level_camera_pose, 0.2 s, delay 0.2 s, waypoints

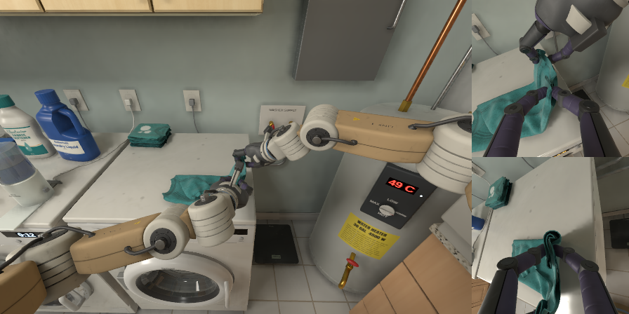R 17 381 499, -48 68 56, 83 56 3, 0, tips 0 -10 145, 0 7 145. L 6 379 402, 20 45 87, 93 19 -32, 0, tips 0 8 147, 0 -9 148. Base. Head -3 36. Camera 492, 0 59 81, 100 0 0
R504595375452568556583556503000t500500500i500500500 L502595351520545587593519468000t500500500i500500500 B500500500 E500500

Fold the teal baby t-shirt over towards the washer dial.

R505595375452568556583556503000t500516492i500476486 L502595350520545587593520468000t500478487i500533480 B503521500
